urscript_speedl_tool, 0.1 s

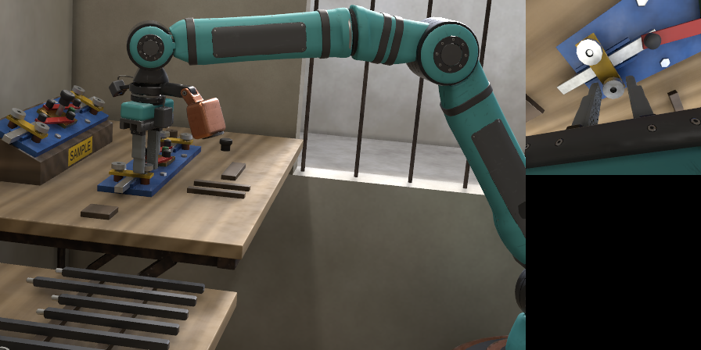R -193 398 1596, 0 100 0, 44 0 90, 35. Camera 447, 2 24 97, 100 -7 0

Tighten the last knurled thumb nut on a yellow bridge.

speedl(in_tool([0.000, 0.000, 0.000, 0.00, 0.00, 0.00]), a=5)
rq_move(174)
